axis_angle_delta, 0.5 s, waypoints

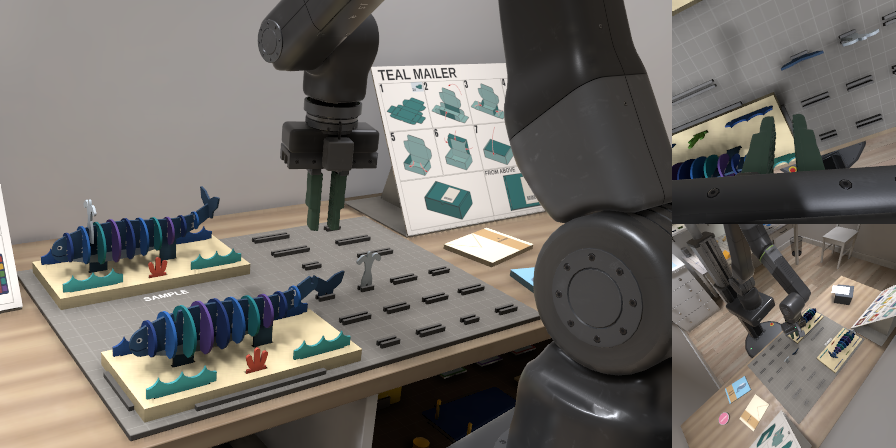R 506 -100 142, 0 0 -100, -45 -89 0, 15. Base. Camera -161 562 487, 65 -67 -35, -69 -72 9

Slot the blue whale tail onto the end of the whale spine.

position: 1.8 -2.9 -2.6; rotation: 0.01 0.00 -1.00 34.2
base: 0.0 0.0 0.0
